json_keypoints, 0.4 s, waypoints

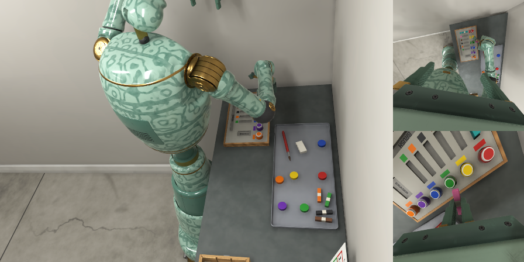R 409 -236 89, -1 0 -100, 100 1 -1, 13. L 345 -48 637, 0 0 -100, 0 -100 0, 110. Base. Camera -741 -918 1390, 48 51 -72, 53 -82 -23
{"right": {"points": [410.2, -236.1, 208.6, 392.7, -235.8, 88.7, 425.6, -235.5, 88.5]}, "left": {"points": [345.5, -47.6, 757.0, 345.4, -112.6, 637.0, 345.3, 17.4, 637.0]}, "base": [0.0, 0.0, 0.000]}

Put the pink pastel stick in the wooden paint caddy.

{"right": {"points": [432.4, -118.6, 201.0, 418.7, -122.8, 81.1, 444.8, -112.9, 81.0]}, "left": {"points": [345.3, -47.4, 757.2, 345.2, -112.5, 637.2, 345.2, 17.5, 637.1]}, "base": [0.0, 0.1, 0.000]}
